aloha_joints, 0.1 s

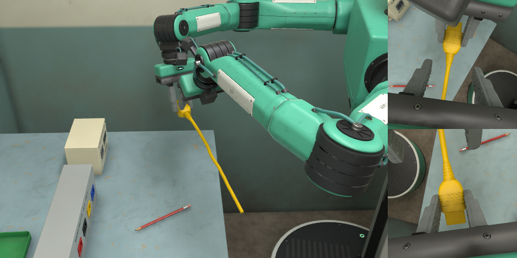R joints 89 -3 -77 65 98 -92 -56, 595 168 1070, -17 24 -96, 82 58 -1, 33. L joints 115 65 -106 119 105 -57 -3, 553 223 1119, 32 -47 -82, -82 -57 1, 58. Torso joints 644. Camera 380 1184 1709, 15 -81 -57, -98 -18 0
[2.015, 1.126, -1.845, 2.076, 1.825, -0.990, -0.047, 0.53, 1.551, -0.049, -1.342, 1.142, 1.706, -1.609, -0.976, 0.30, 0.644]

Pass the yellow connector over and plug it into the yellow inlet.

[2.000, 1.107, -1.847, 2.071, 1.809, -0.972, -0.034, 0.53, 1.552, -0.049, -1.341, 1.145, 1.707, -1.609, -0.973, 0.00, 0.644]
